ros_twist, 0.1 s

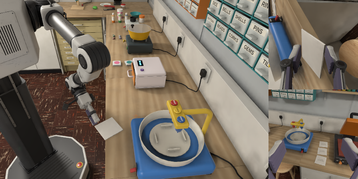R 544 -283 471, 54 84 -7, 84 -53 9, 96. L 405 179 32, 82 -18 -55, -53 12 -84, 44. Camera 911 -186 709, -47 62 -63, 78 62 3

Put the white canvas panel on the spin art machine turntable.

right_twist: {linear: {x: 0.002, y: 0.006, z: 0.000}, angular: {x: 0.00, y: 0.00, z: 0.00}}
right_gripper: {position: 0.096}
left_twist: {linear: {x: 0.052, y: -0.005, z: -0.056}, angular: {x: 0.00, y: 0.00, z: 0.00}}
left_gripper: {position: 0.044}
